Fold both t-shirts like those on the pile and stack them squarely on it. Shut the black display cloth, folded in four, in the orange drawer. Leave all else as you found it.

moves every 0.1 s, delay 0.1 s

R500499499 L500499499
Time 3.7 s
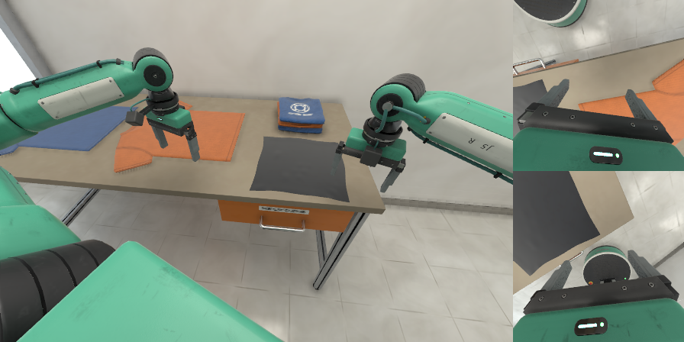C544 R566599346500600499587499451110e627556278 L447594370500600501413500549110e366555325 E529543

R500497499 L500497499
R500492499e499493501 L500492498e501491501
R500485498e500486500 L501484498e501483501
R501478498e499480501 L501477498e501478502
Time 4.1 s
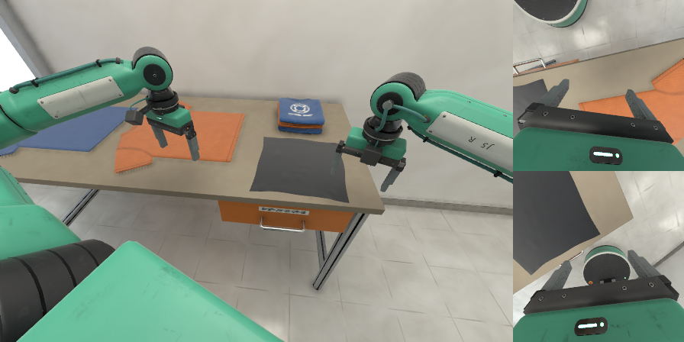C544 R565599346500600499587499451110e627557278 L447594369500600500413500549110e366556325 E529543

R501473498e499478501 L500473499e501477502
R500471499e499475501 L500471499e501475502
R500473499e499476501 L500473499e501474501
R500477499e499478501 L500476498e501475501
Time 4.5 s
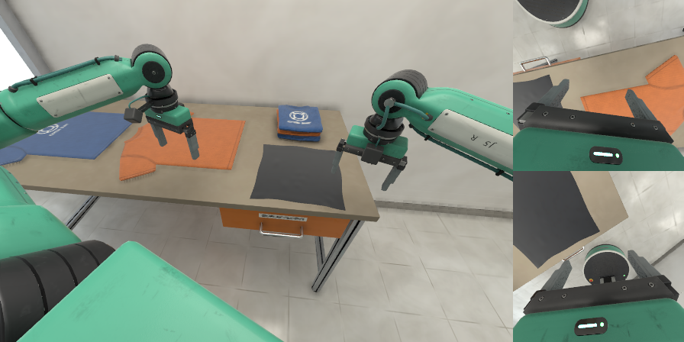C544 R565598345500600499587499451110e627556278 L447592370500600500413500549110e367556325 E529543

R500477499e499478501 L501476499e501476501
R500479498e499480501 L501479499e501479501
R501482498e499483501 L500482498e501481501
R501483499e500484501 L500482498e501481501
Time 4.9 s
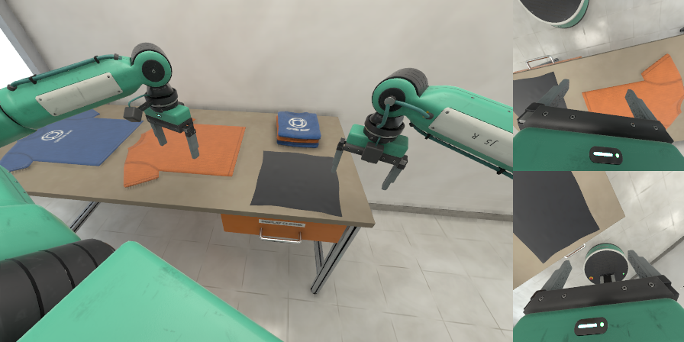C544 R565597345500600499587499451110e627555278 L447592370500600500413500549110e367555325 E529543

R501479499e499481501 L501479498e501478502
R500477499e499478501 L501477499e501476501
R500480498e499480501 L500479499e501478501
R500487498e500486501 L500486499e500482500
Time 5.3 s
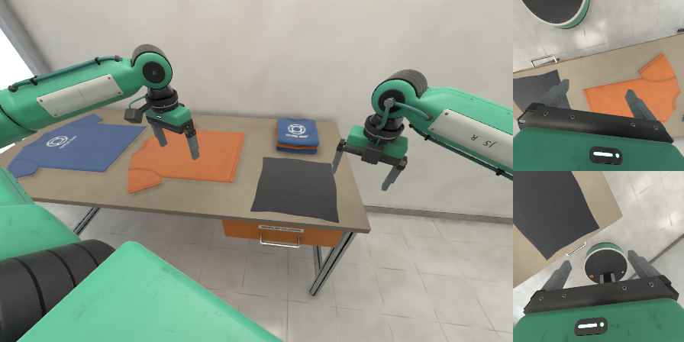C544 R566598346500600499587499451110e627556278 L447592370500600500413500549110e367556325 E529543

hold
hold
hold
hold
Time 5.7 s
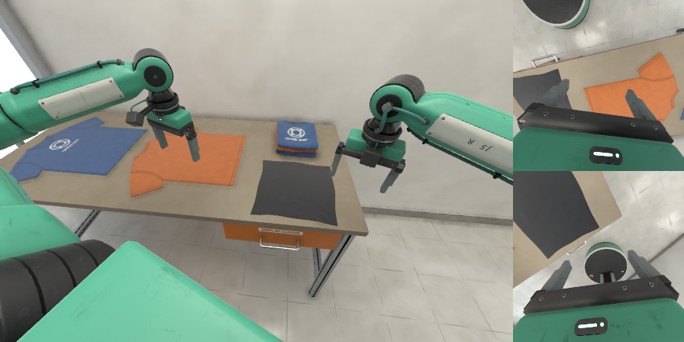C544 R565600345500600499587499451110e627556278 L447594370500600500413500549110e366555325 E529543

hold
hold
B502504502
B506511506
B511519510
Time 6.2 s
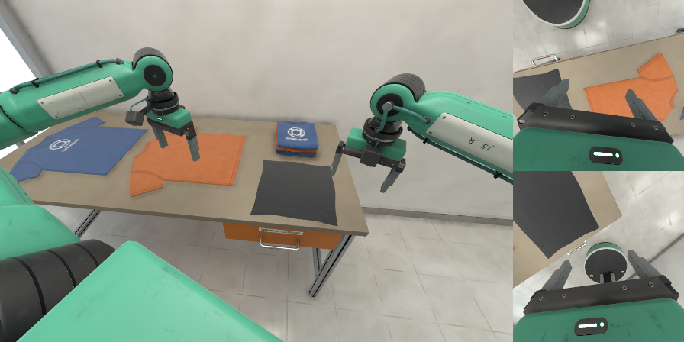C544 R565599346500600500587500451110e627556278 L447593370500600501413500549110e366555326 E529543

L498501501 B516527514
B519534517
R499499500 B523540520
B525546523
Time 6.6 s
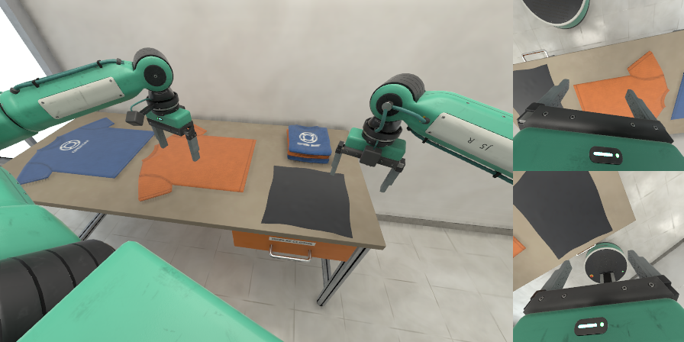C544 R565599346500600499587500451110e627556278 L447594370500600500413500549110e366555326 E529543

B528552527
B530556529
B533559531
B534561531
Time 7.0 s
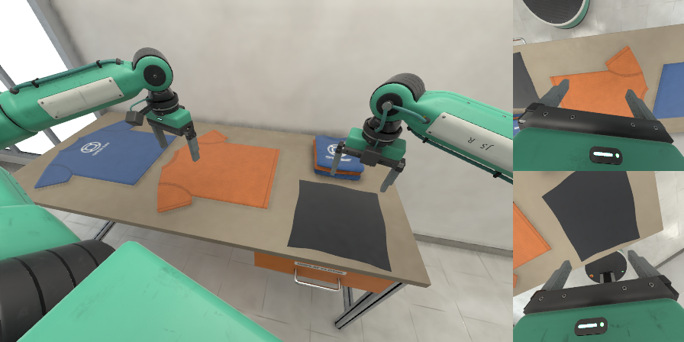C544 R565599346500600500587500451110e627556278 L447593370500600501413500549110e366555326 E529543

B535563533
B535565533
B535564533
B534563532
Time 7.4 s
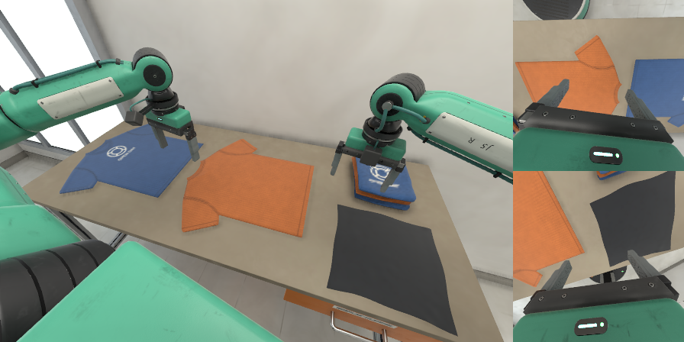C544 R565599345500600499587499451110e627556278 L447594370500600500413500549110e366555325 E529543

B532560531
B531557530
B529553527
B527547525
